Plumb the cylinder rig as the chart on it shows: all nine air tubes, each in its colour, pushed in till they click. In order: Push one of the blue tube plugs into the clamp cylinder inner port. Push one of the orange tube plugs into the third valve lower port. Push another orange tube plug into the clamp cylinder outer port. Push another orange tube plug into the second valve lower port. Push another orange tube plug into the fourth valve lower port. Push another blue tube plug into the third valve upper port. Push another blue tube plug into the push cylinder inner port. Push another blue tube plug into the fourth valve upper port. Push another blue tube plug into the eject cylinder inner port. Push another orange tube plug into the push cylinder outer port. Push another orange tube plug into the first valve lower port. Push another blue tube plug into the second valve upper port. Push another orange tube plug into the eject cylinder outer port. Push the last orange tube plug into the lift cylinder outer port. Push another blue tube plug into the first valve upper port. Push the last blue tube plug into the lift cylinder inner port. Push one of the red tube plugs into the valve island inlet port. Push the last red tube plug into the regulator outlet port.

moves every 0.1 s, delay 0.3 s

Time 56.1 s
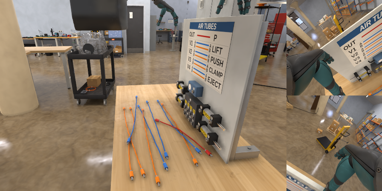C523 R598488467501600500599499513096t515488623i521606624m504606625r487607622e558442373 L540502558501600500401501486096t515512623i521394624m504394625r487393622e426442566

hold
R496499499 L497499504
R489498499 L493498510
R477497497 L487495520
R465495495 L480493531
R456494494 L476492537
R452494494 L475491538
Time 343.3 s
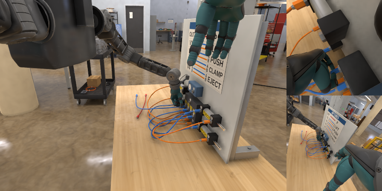C523 R532516342486599510559500580096t515488623i521606624m504606625r487607622e442486292 L563628502529575440508436423001t515465606i518442609m507455563r490457556e471549548

hold
Lt499503500
Lt501500500i500498499m500501505r500502504
Lm500502507r500503506
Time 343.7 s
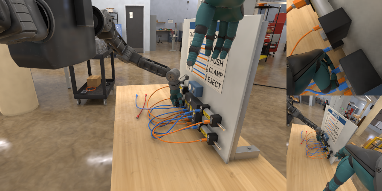C523 R532516342486598510559500580096t515488623i521606624m504606625r487607622e442487292 L562628502528575440508436423006t516468606i518439608m507455563r490457556e471549548

Li499500500m500502508r500503507
Lt501500500m500500506r500501506
hold
Lm500499502
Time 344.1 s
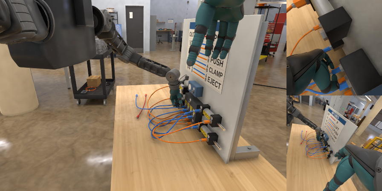C523 R532516342486598510559500580096t515488623i521606624m504606625r487607622e442486292 L562628502528575440508436423009t516470606i518436608m507456567r490459560e471549548

L497498499
L493496499r500500501
L489490499m500500501
L486484500500502500500
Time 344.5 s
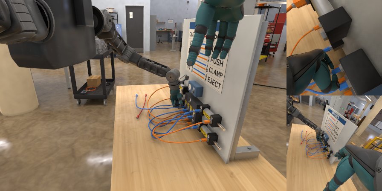C523 R532516342486598510559500580096t515488623i521606624m504606625r487607622e442486292 L562628502528575440508436423009t517470606i517436608m507456573r490460565e471549548

L482480504501508500500
L479478508502515500500
L477480513503525500500e496457526
L475483517504533499500
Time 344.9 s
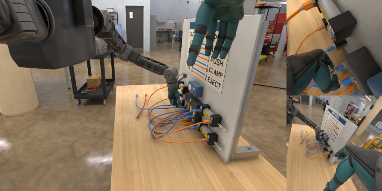C523 R532516342486598510559500580096t515488623i521606624m504606625r487607622e442486292 L557624502528575440507436423009t517470606i517436608m507456574r490460566e468546552

L474485519504536498500
L473485519504537498500
L474486519505537496500
L477487519505536494500
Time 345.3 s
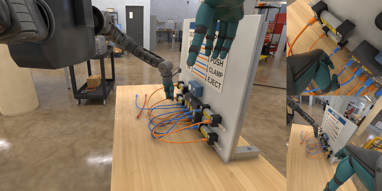C523 R532516342486598510559500580096t515488623i521606624m504606625r487607622e442487292 L547616507507578438480440422009t517470606i517436608m507456574r490460566e466529562

L482489518506535491500
L487490519508534488500
L491492519508532484500
L494493519506530482500
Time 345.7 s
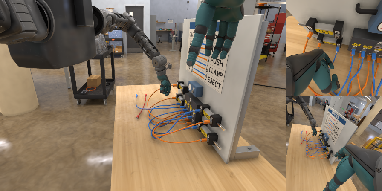C523 R532516342486598510559500580096t515488623i521606624m504606625r487607622e442487292 L534610516480583448438449441009t517470606i517436608m507456574r490460566e473496566

L495495514503525485500
L496497510501519488500
L497498509500515490500
L497498509500514491500
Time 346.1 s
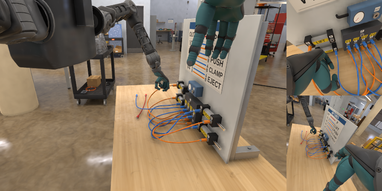C523 R532516342486598510559500580096t515488623i521606624m504606625r487607622e442487292 L530606525479593469407471475009t517470606i517436608m507456574r490460566e474481563

L497497509500514491500
L497498507499513492500
L497498507499513493500
L497498507499513493500
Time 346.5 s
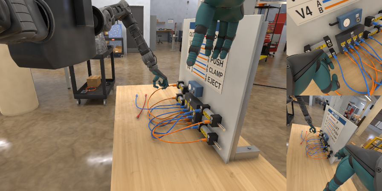C523 R532516342486598510559500580096t515488623i521606624m504606625r487607622e442487292 L529605529487596475401487500009t517470606i517436608m507456574r490460566e465483566

L497498508499513493500
L495498508498518494500
L491498509497527494500
L487499510497534496500
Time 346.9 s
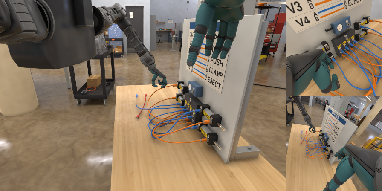C523 R532516342486598510559500580096t515488623i521606624m504606625r487607622e442487292 L527604532493597476402498520009t517470606i517436608m507456574r490460566e455487569

L485499509498536498500
L484500507499537500500
L483500507499537501500
L483500508499538501500
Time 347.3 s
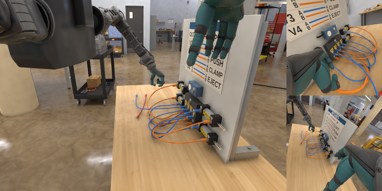C523 R531516342486598510559500580096t515488623i521606624m504606625r487607622e442487292 L523604536492597475417507555009t517470606i517436608m507456574r490460566e452491570

L484500508500538500500
L483503511500537500500
L482508516501537501500
L482513521502538501500
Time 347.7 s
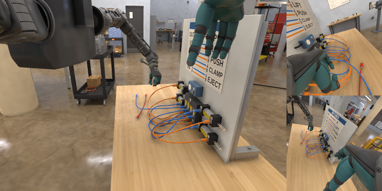C523 R532516342486598510559500580096t515488623i521606624m504606625r487607622e442487292 L515604540479596482459508591009t517470606i517436608m507456574r490460566e459495569

L482517526502538500500
L480520529502538500500
L480521531502538500500
L481522531502537500500
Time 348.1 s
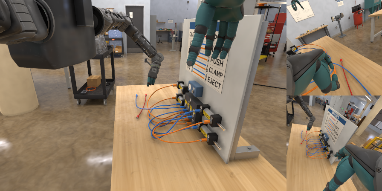C523 R532516342486598510559500580096t515488623i521606624m504606625r487607622e442487292 L507607547473596497514507599009t517470606i517436608m507456574r490460566e465500568

L480522531502537499500
L480521531502538498500
L480521531502538498500
L481522530502537498500
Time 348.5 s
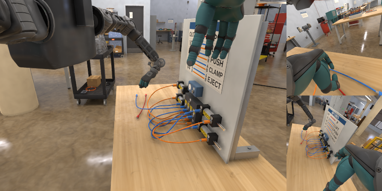C523 R532516342486598510559500580096t515488623i521606624m504606625r487607622e442486292 L499615562476596514564505576009t517470606i517436608m507456574r490460566e470506566

L482523529501536498500
L485524524501530498500
L489525517501521498500
L494523509500512499500
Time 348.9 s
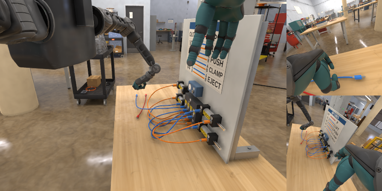C523 R532516342486598510559500580096t515488623i521606624m504606625r487607622e442487292 L491624576489596526595503531009t517470606i517436608m507456574r490460566e470508566

L497518504500505499500
L500511500
hold
hold
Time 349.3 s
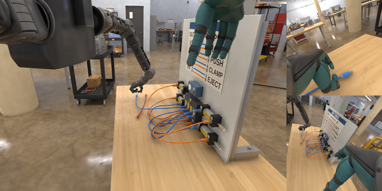C523 R531516342486598510559500580096t515488623i521606624m504606625r487607622e442487292 L486634584499596528600501497009t517470606i517436608m507456574r490460566e471511565

hold
L500503505500499500500
L500506510500497500500
L500509513500496500500
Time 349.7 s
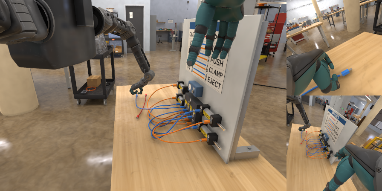C523 R532516342486598510559500580096t515488623i521606624m504606625r487607622e442487292 L486637584500596528600501496009t517470606i517436608m507456574r490460566e472513565

L501511514501496500500
L501513509501497500500e508512494
L500512504e508509494
L501509501
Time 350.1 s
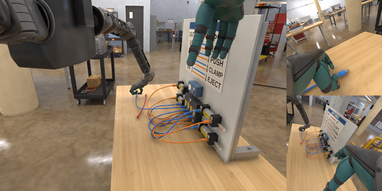C523 R532516342486598510559500580096t515488623i521606624m504606625r487607622e442487292 L486639588499596528600501500009t517470606i517436608m507456574r490460566e473515564

L500506500
L499503500
hold
hold
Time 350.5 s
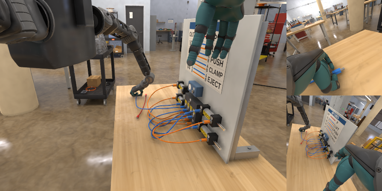C523 R532516342486599510559500580096t515488623i521606624m504606625r487607622e442486292 L487644590499596529600500503009t517470606i517436608m507456574r490460566e476520562

hold
Lt501495500i501506499
hold
hold
Lt500499499i500503499
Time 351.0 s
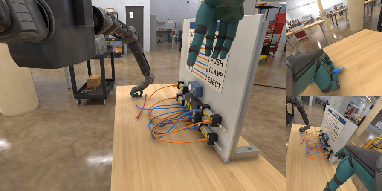C523 R532516342486598510559500580096t515488623i521606624m504606625r487607622e442486292 L486645590499596529600501503009t517470606i518436608m507456574r490460566e476520561

Lt501491495i502511494m500500497r500500498
Lt502483489i504517488r500500497
Lt502480488i504518488m500500497r500500497
Lt502479487i504520487m500500497r500500497
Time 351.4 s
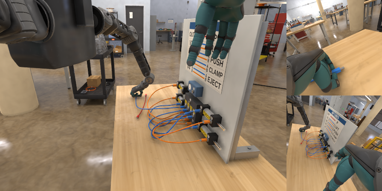C523 R532516342486598510559500580096t515488623i521606624m504606625r487607622e442486292 L486645590499596529600501503003t518467606i518441608m507456574r490460566e476520561

Lm500500497r500500497
Lt501483490i503517490m500500497r500500497
Lm500500497r500500497
L500498500t502480488i504520487m500500497r500499497
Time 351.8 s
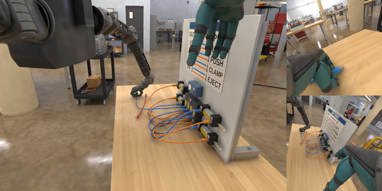C523 R532516342486598510559500580096t515488623i521606624m504606625r487607622e442486292 L486645590499596529600501503001t518465606i519442607m507456570r490460562e476520561

L500494500t502479487i504521486m500500497r500499497
L501485498500501500500t502479486m500500497
L504474495499503499500t502483489i504517488r500499498
L509467489499507498500t501487492i503514491m500499498
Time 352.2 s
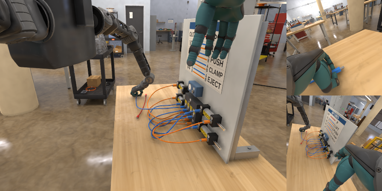C523 R532516342486598510559500580096t515488623i521606624m504606625r487607622e442486292 L486644590499596529600501502001t518465606i519442608m507456566r490459558e476520562

L514462481499512498500t500490494i502511493r500499499
L518460475499515498500t501488493i503513492r499498499
L521458473499517497500t501485491i503515490
L522459472499518497500t502483490i504517489r500499500
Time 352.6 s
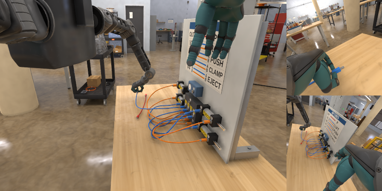C523 R532516342486598510559500580096t515488623i521606624m504606625r487607622e442486292 L489632587503596528600499495001t518465606i518442608m507456563r490458556e472511565

L522461471499518497500t502481488i504519487
L523467468498519497500t502479487i504520485
L526474465498522497500
L529481461497524497500
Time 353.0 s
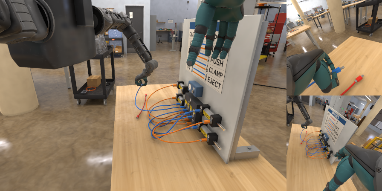C523 R532516342486598510559500580096t515488623i521606624m504606625r487607622e442486292 L498615575514596525595494470002t518465606i518442608m507455562r490456555e464499568

L531486459497526497500t502481488i504519486
L532489458496526497500t501485491i503516490m500499499
L532491458496526497500t500490494i502512493r500500499
L531495459496526498500t500491495i502510494
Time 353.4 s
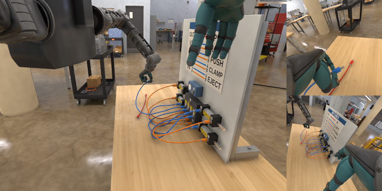C523 R532516342486598510559500580096t515488623i521606624m504606625r487607622e442486292 L511604558525596514579488440002t518465606i519442608m507455562r490456555e462496569

L531499459496526498500
L531502460495525498500m500501501r500500501
L531504461495525499500
L531506467496522499500
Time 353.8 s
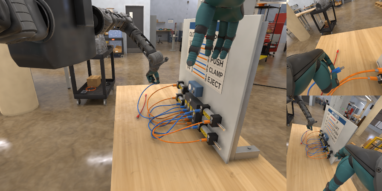C523 R532516342486598510559500580096t515488623i521606624m504606625r487607622e442486292 L525601540530595498550482415002t518466606i519442608m507454562r490456555e467500568

L530507476497516499500
L528508487498510500500t501488494i502512492
L526509496t501487493i502513491
L522509501e513507493
